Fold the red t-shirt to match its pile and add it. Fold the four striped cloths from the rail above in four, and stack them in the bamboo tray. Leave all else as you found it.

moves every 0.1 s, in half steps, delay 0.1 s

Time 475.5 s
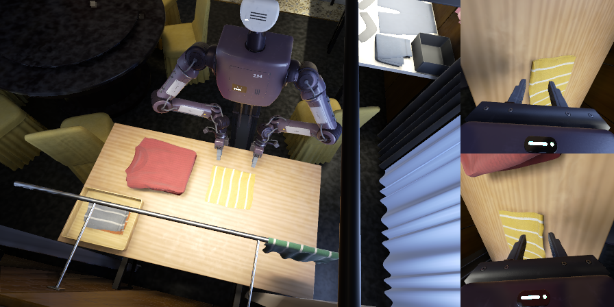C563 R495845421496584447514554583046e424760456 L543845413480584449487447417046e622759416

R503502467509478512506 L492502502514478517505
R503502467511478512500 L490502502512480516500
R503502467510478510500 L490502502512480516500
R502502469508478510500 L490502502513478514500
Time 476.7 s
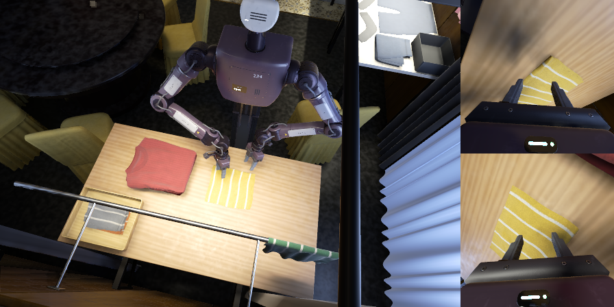C563 R497847398497593464457532584059e426762457 L536848411475590464545478413059e629758425

R508506470510478508504 L485504499511478506504
R508506470509476506500 L485506495511478506500
R508504470509476506500 L485506499513478505500
R508504472509476506500 L485506499513478503500
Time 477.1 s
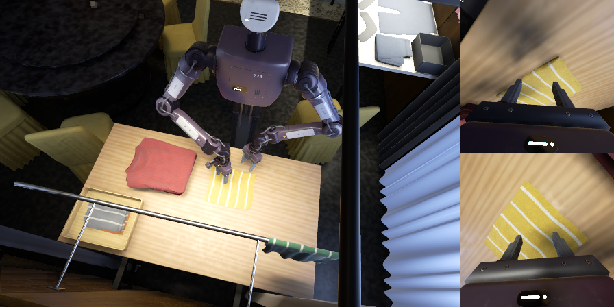C563 R499849390498595470440522577063e432765454 L533849410476592468560489421063e627760427

R510506471508476507504 L483506497511478502504
R510508471508476507500 L483506496511476502500
R510506471509476504500 L483508496511476502500
R513506473509476504500 L481508498510476500500
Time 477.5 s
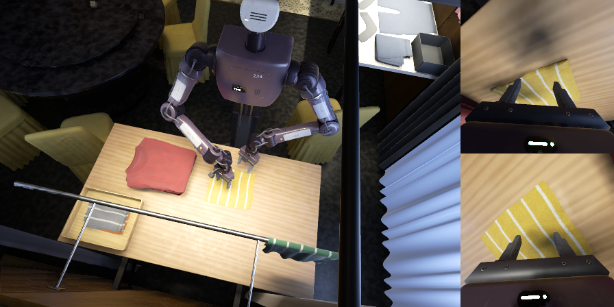C563 R501851383498597476426514565067e439767446 L529851409479594473574497433067e624764431

R513506473509476504503 L481508496510476500503
R513508473509476504500 L481508496508476498500
R511508473507476505500 L481508496508476498500
R513506473507476503500 L480506494508476498500
